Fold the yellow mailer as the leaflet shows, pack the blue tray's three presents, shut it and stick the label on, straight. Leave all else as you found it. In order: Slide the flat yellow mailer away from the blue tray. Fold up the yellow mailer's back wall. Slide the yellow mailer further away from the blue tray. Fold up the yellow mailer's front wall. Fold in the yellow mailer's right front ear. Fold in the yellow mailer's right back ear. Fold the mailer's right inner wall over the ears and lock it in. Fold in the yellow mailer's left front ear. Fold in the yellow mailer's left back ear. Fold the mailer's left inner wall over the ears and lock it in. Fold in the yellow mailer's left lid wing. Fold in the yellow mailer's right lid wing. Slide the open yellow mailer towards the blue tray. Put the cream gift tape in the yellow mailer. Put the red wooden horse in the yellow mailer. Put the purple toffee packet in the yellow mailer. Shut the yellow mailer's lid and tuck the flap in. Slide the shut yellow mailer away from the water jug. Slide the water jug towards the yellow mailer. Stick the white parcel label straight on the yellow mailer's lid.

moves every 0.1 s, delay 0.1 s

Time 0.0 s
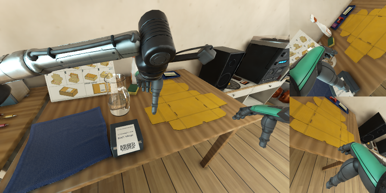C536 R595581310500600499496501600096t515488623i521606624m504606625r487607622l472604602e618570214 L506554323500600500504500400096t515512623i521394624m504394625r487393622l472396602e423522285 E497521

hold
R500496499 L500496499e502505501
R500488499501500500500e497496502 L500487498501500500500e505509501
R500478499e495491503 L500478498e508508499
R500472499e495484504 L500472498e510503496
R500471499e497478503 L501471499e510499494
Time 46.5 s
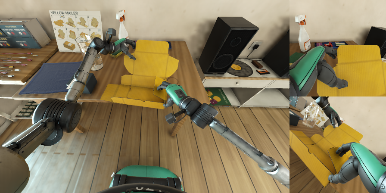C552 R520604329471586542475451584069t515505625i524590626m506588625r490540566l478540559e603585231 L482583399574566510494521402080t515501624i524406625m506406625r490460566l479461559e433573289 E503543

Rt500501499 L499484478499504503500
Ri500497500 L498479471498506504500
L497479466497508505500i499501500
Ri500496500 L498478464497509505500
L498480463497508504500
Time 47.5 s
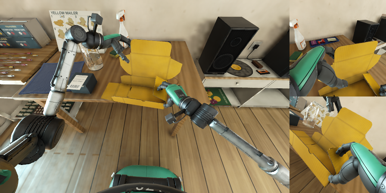C552 R520604329471586542475451584069t515504624i524588625m506588625r490540566l478540559e603585231 L480568367567574496478514403080t515501624i523406625m506406625r490460566l479461559e418580277 E503543

L497492466
Rt500502500i500499500 L498495482
hold
Rt500501500
R500501500i500500501
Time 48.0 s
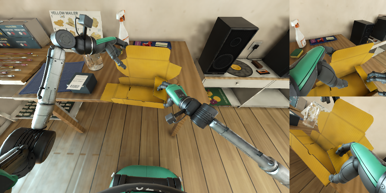C552 R520604329471586542475451584067t514506625i524587625m506588625r490540566l478540559e603585231 L478565354567574495478514404080t515501624i524405625m506406625r490460566l479461559e413584270 E503543

Rt501500500i500501500
hold
R499500501499500499500t501499500
R497502505494502496500t500499500 L500500500
R494504509488503492500
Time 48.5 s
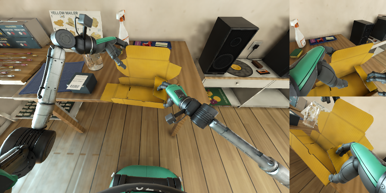C552 R520604329472586542475451584068t515506625i524588625m506588625r490540566l478540559e603585231 L478565354568574495478514404080t515501624i524405625m506406625r490460566l479461559e413584270 E503543

R493505508487503489500
R493507504488502487500
R495508502488503485500
R496508503489504483500 Li499500500
R498506502492503488500
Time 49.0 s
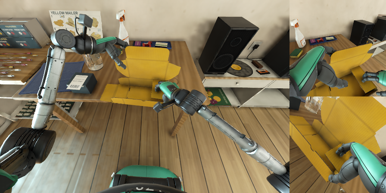C552 R518607331491597524472474593069t515505625i524588625m506589625r490540566l478540559e595587246 L478565354568574495478514404080t515501624i524405625m506406625r490460566l479461559e413584270 E503543

R500504501
Rm500500501 Li500501500
hold
Rm500499501
Rm500499501
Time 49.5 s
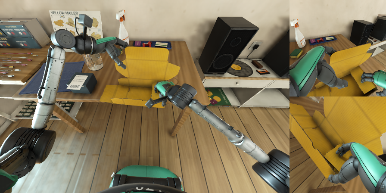C552 R517608331502598518472483595069t515505625i524588625m506589625r490540566l478540559e590587251 L478565354568574495478514404080t515501624i523405625m506406625r490460566l479461559e413584270 E503543

Li501501501
Rm500499501
hold
R499500501495505499500
R496497502487512498500m500499500 Li500501500
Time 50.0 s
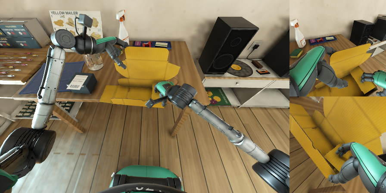C552 R517608331502598518472483595069t515505625i524588625m506589626r490540566l478540559e590587251 L478565354568574495478514404080t515501624i524405626m506406625r490460566l479461559e413584270 E503543

R495494503480514496500
R496493504476510495500m499498500
R499493505476501494500
R502493505478491494500
R504495506484482496500m500498500
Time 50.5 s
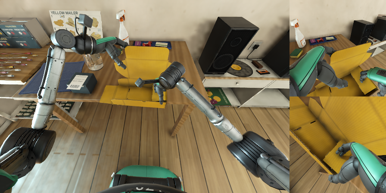C552 R516605332510598485486516598069t515505625i524588625m506589625r490540566l478540559e576586266 L478565354568574495478514404080t515501624i524406626m506406625r490460566l479461559e413584270 E503543

R506498506492475498500
R507501505499472500500 Li500500499
R507501505501471500500m500503500
R507500505501471501500
R507500505501471501500m500505501
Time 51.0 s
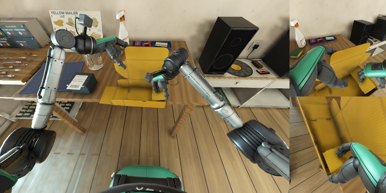C552 R519604334523595479449530581067t515505625i524588625m506585625r490540566l478540559e577581271 L478565354568574495478514404080t515501624i524405625m506406625r490460566l479461559e413584270 E503543

R507502505503472504500
R508504505505475509500m500505501
R508506504506477514500
R508507504506477517500m500504500
R507508505506479519500 Li500500501
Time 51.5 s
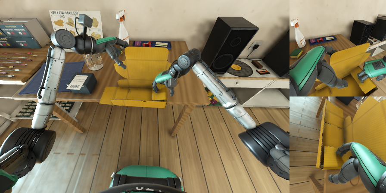C552 R522605338518598497415517549069t515505625i524588625m506589626r490540566l478540559e585580268 L478565354568574495478514404080t515501624i524405625m506406625r490460566l479461559e413584270 E503543

R506509505504482522500
R505510505503484524500l500499501
R505511505502485525500
R503509504502489520500m500499500
R501505503501494511500
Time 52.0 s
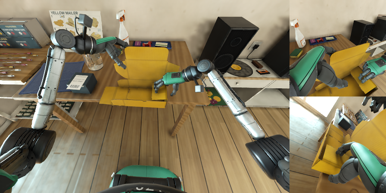C552 R524609340479598505404478519070t515505625i524588625m506591625r490540566l478539560e587584261 L478565354568574495478514404080t515501624i524405626m506406625r490460566l479461559e413584270 E503543

Rm500498500
hold
Rm500498500
hold
R500501499502501499500t500502500i500497500m500497500
R501502497514503498500t500504500i500494500m500495500
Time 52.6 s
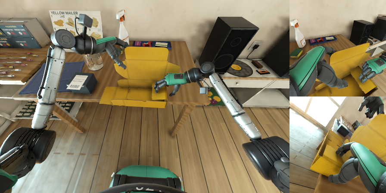C552 R524610341469595504406469513070t515505625i524588625m506590625r490540566l478539560e586585261 L478565354568574495478514404080t515501624i524405626m506406625r490460566l479461559e413584270 E503543

R503503494524505496500t500504500m500495500
R503502495520504497500t500504500i499500500m500501500
Rt500504500
Rt500504500i500501500
Rt500504500
